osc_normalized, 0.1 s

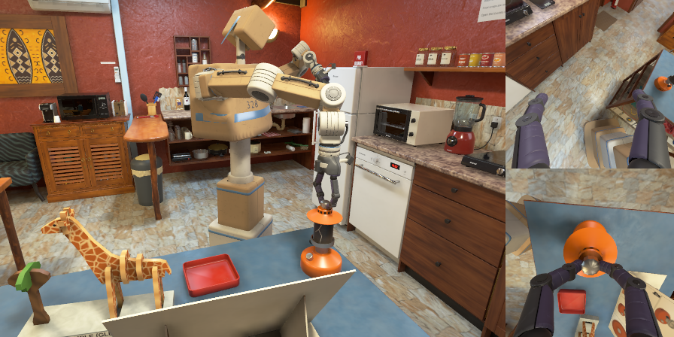R 505 -399 229, 0 0 -100, 74 -68 0, 19, tips 0 -17 145, 0 19 145. L 363 331 472, 65 -20 -73, -10 -98 18, 126, tips 0 75 146, 0 -74 147. Base. Camera 679 -1240 614, -42 85 -32, 90 44 0

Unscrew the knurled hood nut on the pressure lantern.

[-0.003, 0.000, -0.004, -0.003, -0.005, 0.138, 0.93, 0.000, 0.000, 0.000, 0.000, 0.000, 0.000, 0.003, 0.001, -0.001, 0.000, 0.000, 0.000, -1.00, 0.000, 0.000, 0.000, 0.000, 0.000, 0.000, 0.000, 0.000, 0.000]
